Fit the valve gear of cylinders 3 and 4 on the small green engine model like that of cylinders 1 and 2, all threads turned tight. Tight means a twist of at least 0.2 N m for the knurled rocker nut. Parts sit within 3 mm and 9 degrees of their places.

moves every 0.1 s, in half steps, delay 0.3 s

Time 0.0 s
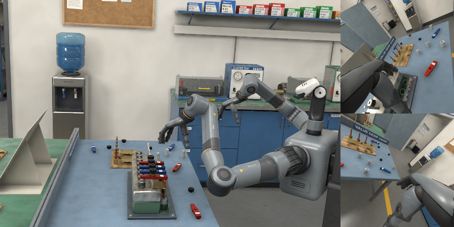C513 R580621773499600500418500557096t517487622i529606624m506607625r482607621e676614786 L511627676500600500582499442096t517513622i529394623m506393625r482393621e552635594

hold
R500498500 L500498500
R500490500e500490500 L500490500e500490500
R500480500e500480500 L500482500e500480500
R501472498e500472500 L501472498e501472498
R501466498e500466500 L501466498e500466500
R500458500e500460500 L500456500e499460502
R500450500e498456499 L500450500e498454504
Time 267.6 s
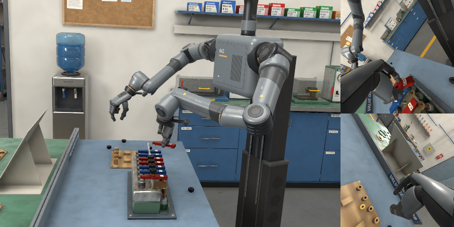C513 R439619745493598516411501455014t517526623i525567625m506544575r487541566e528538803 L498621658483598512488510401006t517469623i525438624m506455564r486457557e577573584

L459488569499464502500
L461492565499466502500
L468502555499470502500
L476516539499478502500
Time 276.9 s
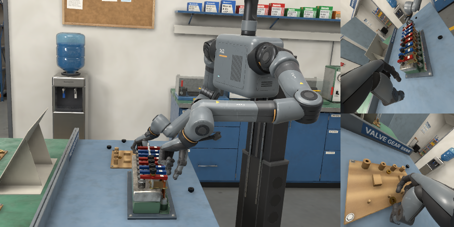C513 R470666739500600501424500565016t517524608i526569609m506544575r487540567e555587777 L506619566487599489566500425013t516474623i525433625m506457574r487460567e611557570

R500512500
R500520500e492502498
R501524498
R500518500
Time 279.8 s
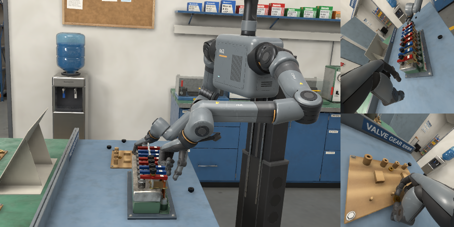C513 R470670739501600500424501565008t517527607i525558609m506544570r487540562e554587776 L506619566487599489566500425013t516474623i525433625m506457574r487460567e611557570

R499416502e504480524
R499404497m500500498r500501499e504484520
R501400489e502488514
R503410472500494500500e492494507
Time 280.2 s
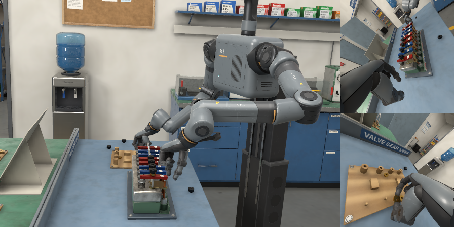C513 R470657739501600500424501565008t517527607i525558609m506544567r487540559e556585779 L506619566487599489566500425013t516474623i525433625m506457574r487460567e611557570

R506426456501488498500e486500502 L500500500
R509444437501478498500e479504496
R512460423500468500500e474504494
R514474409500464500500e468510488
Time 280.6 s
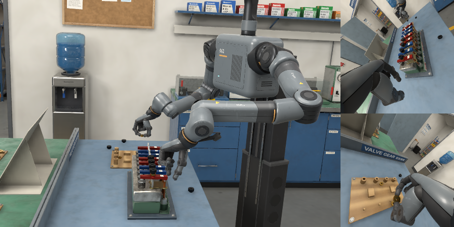C513 R471637735501600500422501563008t517527607i525558609m506544565r487541558e556582782 L506619566487599489566500425013t516474623i525433625m506457574r487460567e611557570

R516482401500464500500e462516478
R516486396500464500500e459518470
R516486396498464499500e459518466
R516486396498464499500e457518461
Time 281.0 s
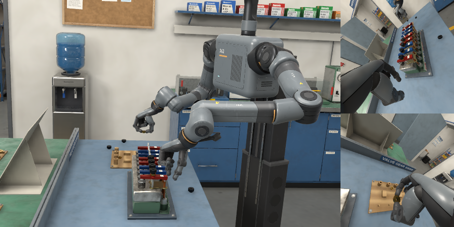C513 R474629717501600500410501543008t517527607i525558609m506544565r487541558e550584781 L506619566487599489566500425013t516474623i525433625m506457574r487460567e611557570

R516486396498464499500
R516486396500462500500
R517486399500464500500
R518486397498464499500e455512446
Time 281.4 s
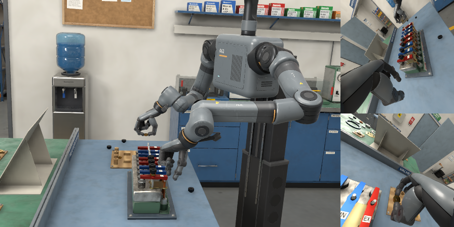C513 R477626694501600501401501517008t517527607i525558609m506544565r487541558e540588773 L506619566487599489566500425013t516474623i525433625m506457574r487460567e611557570

R516486396498464499500e454508445
R515486398498464499500e458506441
R514488404498466499500e464502442
R513498420498472499500e472500453
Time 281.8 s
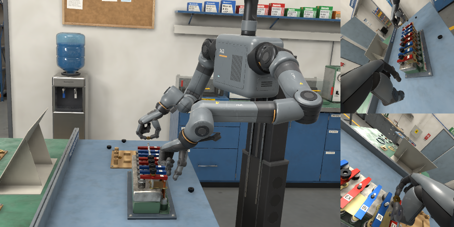C513 R480623672501600501401501489008t517527607i525558609m506544565r487541558e531591761 L506619566487599489566500425013t516474623i525433625m506457574r487460567e611557570

R511510438498478499500
R505526467498488499500
R503536490
R501530503
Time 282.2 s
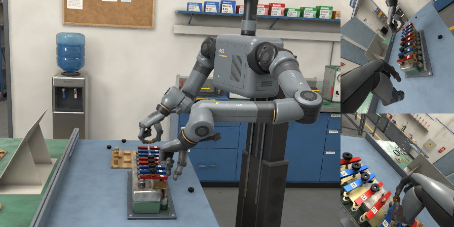C513 R483621652501600501406501466007t517527607i525558609m506544565r487541558e522592749 L506619566487599489566500425013t516474623i525433625m506457574r487460567e611557570

R501516503499500502500
R499508502
R500504500t500501500i500495497r500501500
R500502500
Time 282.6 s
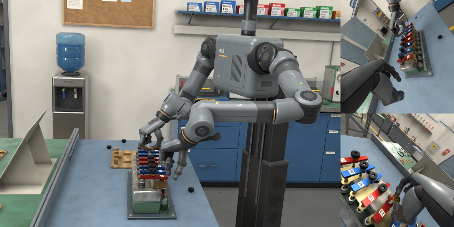C513 R484627649501600501407501463007t517527607i525558609m506544565r487541558e522592747 L506619566487599489566500425013t516474623i525433625m506457574r487460567e611557570

hold
hold
R499502502496500503500
R500504500494500504500
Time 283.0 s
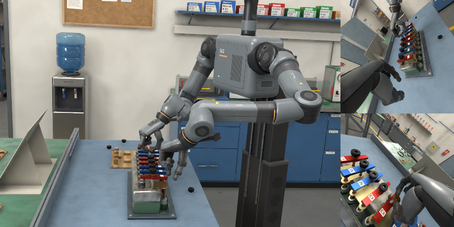C513 R484628649500600501407500463008t517527608i525557609m506544565r487542558e523592747 L506619566487599489566500425013t516474623i525433625m506457574r487460567e611557570

R500508500494500504500
R500510500494500504500
R500512500
R500514500
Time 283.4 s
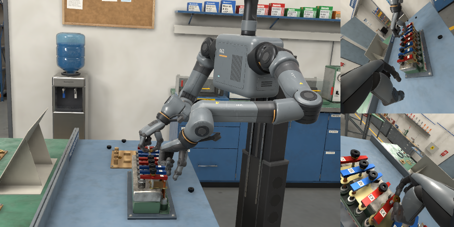C513 R484629649498600498407498463008t517527608i525557609m506544565r487542558e523592748 L506619566487599489566500425013t516474623i525433625m506457574r487460567e611557570

R500518500
R500522500
R500518500
R500512500
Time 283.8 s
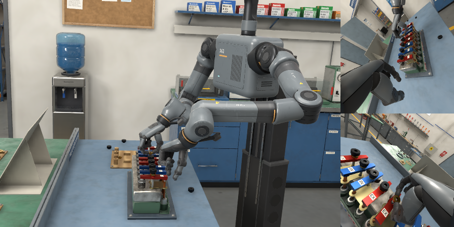C513 R483632649497600496407496463008t517527608i525557609m506544565r487542558e524593749 L506619566487599489566500425013t516474623i525433625m506457574r487460567e611557570

hold
hold
Ri500497498
Rt500501500i500499500
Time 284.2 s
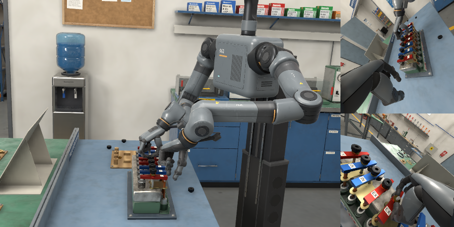C513 R483635649497600496407496463008t517527608i525557609m506544565r487542558e525593750 L506619566487599489566500425013t516474623i525433625m506457574r487460567e611557570

Rt500499500i500501500
Rt500498500i500501500
Rt500497500i500501499
Rt500497500i500502499
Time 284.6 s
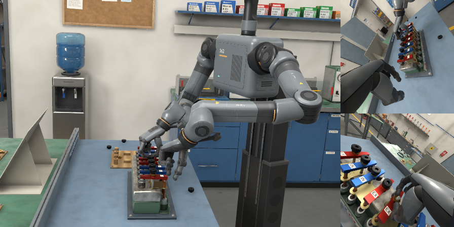C513 R483635649497600496407496463008t517527608i525558609m506544565r487542558e525593750 L506619566487599489566500425013t516474623i525433625m506457574r487460567e611557570

Rt500493502i501507500m500500502r500500501
Rt501493501i501509500m500500505r500499504
Rt501494500m500500506r500498506
Rm500500506r500498506
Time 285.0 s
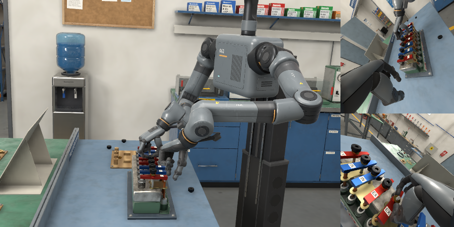C513 R483635649497600496407496463012t517524608i525560608m506544565r487542558e525593750 L506619566487599489566500425013t516474623i525433625m506457574r487460567e611557570

Rm500500505r500499504
R500490500
R500476500r500500501
R500456500t500502500r500500501e487496498
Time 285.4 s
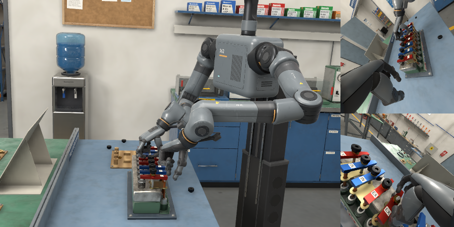C513 R483635649497600496407496463022t517518608i526568609m506544572r487540565e525593750 L506619566487599489566500425013t516474623i525433625m506457574r487460567e611557570

R500436500t500504500e482494496
R499418502502500501500t500506500e481494488
R498410504e483494485
R496420516500504500500e487496494
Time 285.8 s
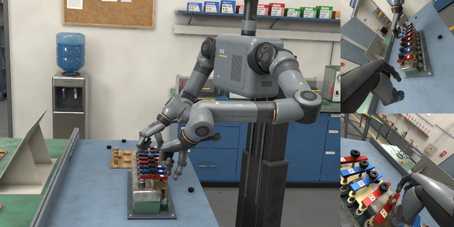C513 R483628649497600496407496463021t518518608i526569609m506544574r487540566e524593749 L506619566487599489566500425013t516474623i525433625m506457574r487460567e611557570

R494444535501510498500
R489480562503520499500
R488514581503528499500
R487536592501532498500
